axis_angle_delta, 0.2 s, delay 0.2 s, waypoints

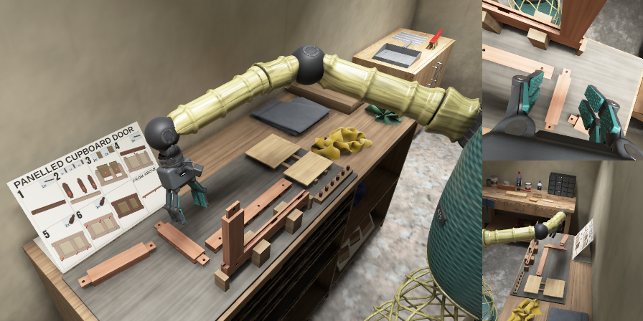R 833 39 188, -28 15 -95, 46 89 0, 75. Base. Camera 541 715 918, 17 -77 -61, -98 -21 0

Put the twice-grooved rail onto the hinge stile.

position: 3.1 -0.3 -8.0; rotation: 0.43 0.90 -0.09 5.7
base: 0.1 0.0 0.0
